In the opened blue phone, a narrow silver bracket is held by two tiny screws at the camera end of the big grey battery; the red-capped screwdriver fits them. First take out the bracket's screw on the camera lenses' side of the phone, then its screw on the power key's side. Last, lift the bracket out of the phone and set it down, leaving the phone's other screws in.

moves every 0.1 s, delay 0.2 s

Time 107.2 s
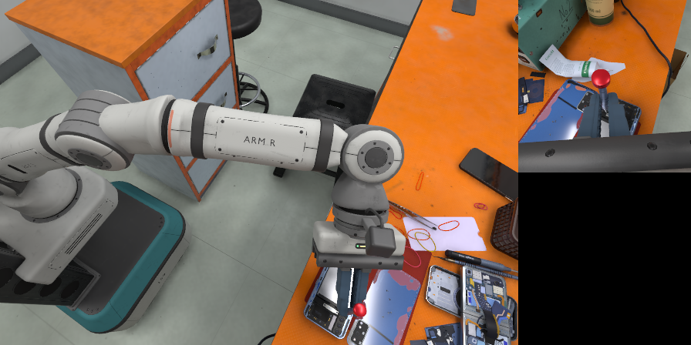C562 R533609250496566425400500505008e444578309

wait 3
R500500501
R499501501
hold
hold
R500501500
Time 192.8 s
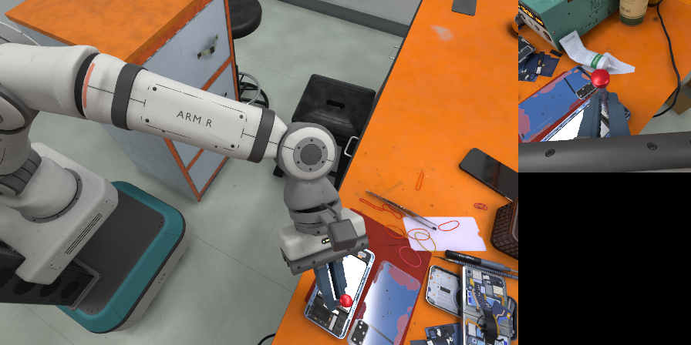C562 R529608252518565426403500477008e425553311

hold
hold
hold
hold
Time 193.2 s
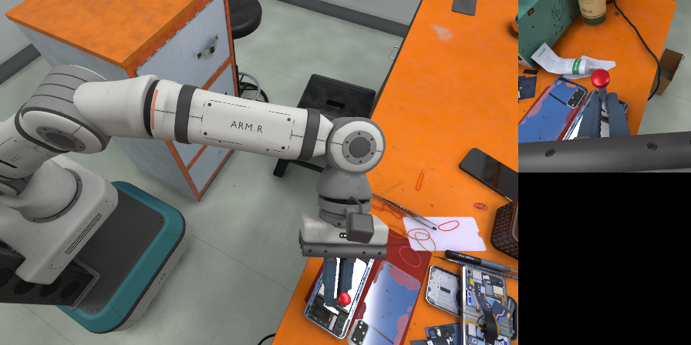C562 R528609253496564423400500505008e438569311

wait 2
R500503500
R500505500
R500505499500495500500
R500503500501490500500
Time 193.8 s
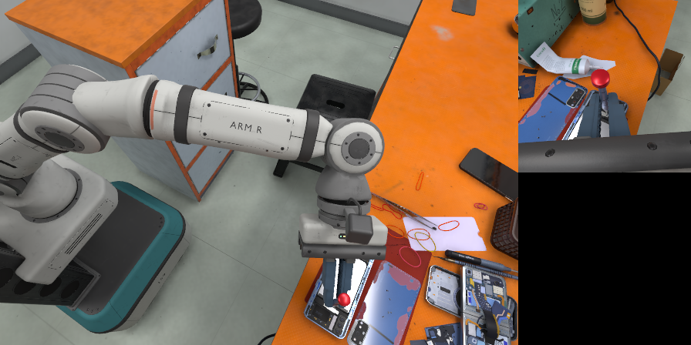C562 R528610253496564423400500505008e438569311

R499503500501487500500
R500503500501486501500
R500503500501485501500
R500503500501485501500
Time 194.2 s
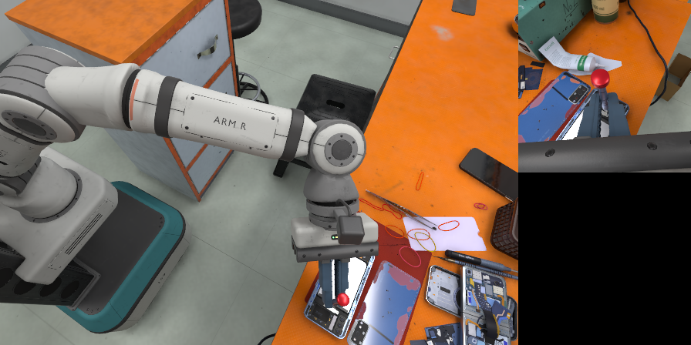C562 R528610253507564423400501491008e434563312

R500503500501485501500
R500503500501484501500
R500503500501482501500
R499502500500481501500
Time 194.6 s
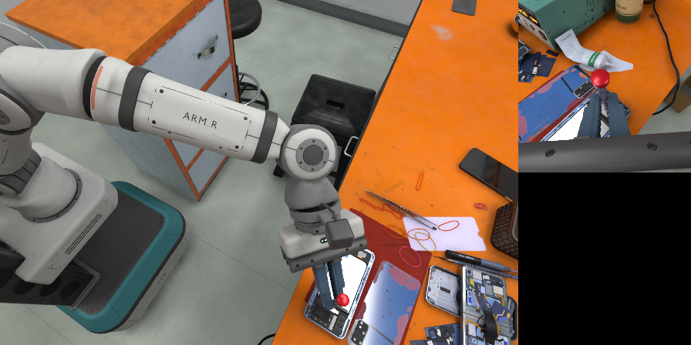C562 R529610252523564427405500470008e426554312

R499502500500481501500
R500502500501481501500
R500502500501480501500
R500502500500480500500
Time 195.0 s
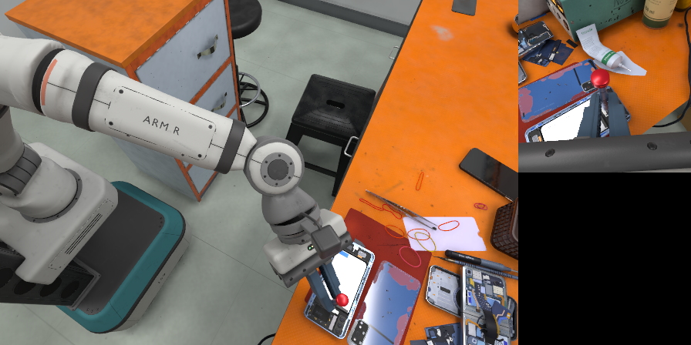C562 R528610252541564435416500446008e417547310

R500502500500481500500
R501503500500483501500
R501502500500486501500
R500502500500487501500
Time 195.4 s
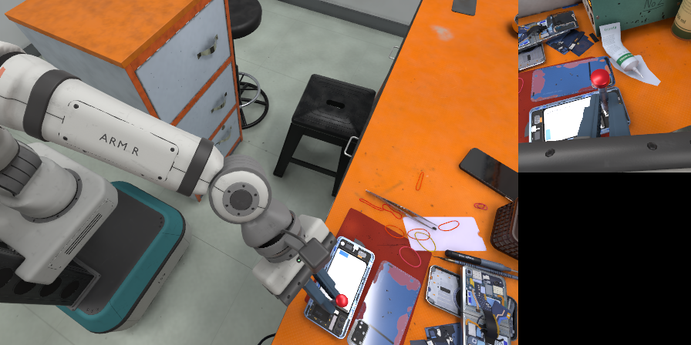C562 R529610252559564451436500423008e409542307

R500502500500488501500
R500502500500489501500
R500502500500490501500
R500502500500490500500
